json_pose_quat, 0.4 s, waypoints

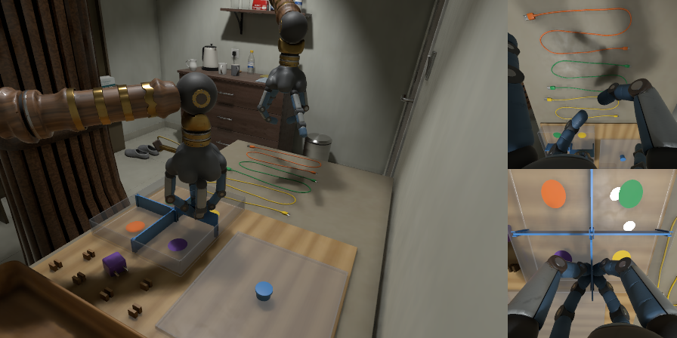R 589 -111 65, -2 0 -100, 70 71 -1, 4, tips 0 -13 172, 11 0 172, 1 10 172, -11 -2 172. L 636 287 193, 0 0 -100, 70 71 0, 32, tips 0 26 163, 146 0 157, 0 -26 162, -146 0 157. Base. Camera 950 -591 483, -37 81 -45, 89 44 7
{"right": {"position": [0.589, -0.111, 0.065], "rotation": [0.009, -0.379, -0.925, 0.003], "gripper": 0.004, "thumb": [0.000, -0.013, 0.172], "index": [0.011, 0.000, 0.172], "middle": [0.001, 0.010, 0.172], "ring": [-0.011, -0.002, 0.172]}, "left": {"position": [0.636, 0.287, 0.193], "rotation": [0.001, -0.379, -0.925, 0.002], "gripper": 0.032, "thumb": [0.000, 0.026, 0.163], "index": [0.146, 0.000, 0.157], "middle": [0.000, -0.026, 0.162], "ring": [-0.146, 0.000, 0.157]}, "base": [0.000, 0.000, 0.000]}

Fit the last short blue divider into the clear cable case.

{"right": {"position": [0.588, -0.111, 0.063], "rotation": [0.004, -0.379, -0.925, -0.002], "gripper": 0.000, "thumb": [0.000, -0.001, 0.164], "index": [-0.016, -0.002, 0.150], "middle": [-0.001, -0.018, 0.149], "ring": [0.014, 0.010, 0.152]}, "left": {"thumb": [0.000, 0.026, 0.162], "middle": [0.000, -0.026, 0.163], "ring": [-0.146, 0.000, 0.158]}}
